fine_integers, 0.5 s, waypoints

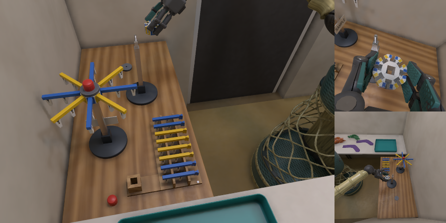R 798 -477 1043, 66 -14 -74, -21 -98 -1, 57. Base. Camera 1056 314 1497, -24 -60 -76, -93 37 0
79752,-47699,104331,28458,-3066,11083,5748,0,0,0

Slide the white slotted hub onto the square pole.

79882,-46695,104969,28502,-3060,11043,4792,0,1,5
